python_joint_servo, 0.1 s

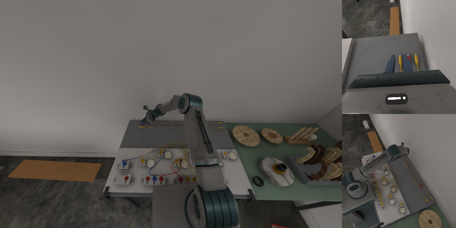R joints -1 67 27 76 42 34 -110, 665 341 68, 7 74 -67, 100 -9 0, 21. Torso joints 569. Base. Camera 6 144 785, 72 -5 -69, -7 -100 0
arm.servo_j([-0.018, 1.163, 0.463, 1.320, 0.740, 0.587, -1.920])
arm.gripper.move(0.021)
torso.move(0.569)
base.move(0.000, 0.000, 0.000)

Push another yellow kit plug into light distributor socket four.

arm.servo_j([-0.020, 1.173, 0.463, 1.308, 0.736, 0.591, -1.924])
